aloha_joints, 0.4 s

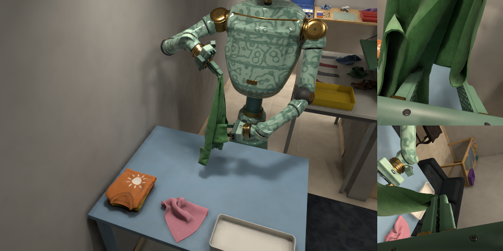R joints 57 46 -44 116 111 -69 -88, 449 -79 529, 25 83 -50, 15 48 86, 2. L joints 29 10 -45 60 131 -60 -83, 445 -62 226, 9 -98 -18, -100 -9 1, 56. Torso joints 544. Base. Camera 1490 289 1072, -72 -36 -60, -44 90 -2
[0.498, 0.178, -0.787, 1.055, 2.284, -1.049, -1.449, 0.51, 0.988, 0.810, -0.775, 2.017, 1.943, -1.199, -1.538, 0.02, 0.544, 0.000, 0.000, 0.000]

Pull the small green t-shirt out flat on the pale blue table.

[0.499, 0.178, -0.787, 1.053, 2.284, -1.049, -1.449, 0.51, 0.984, 0.815, -0.774, 2.027, 1.942, -1.196, -1.536, 0.05, 0.544, 0.000, 0.000, 0.000]
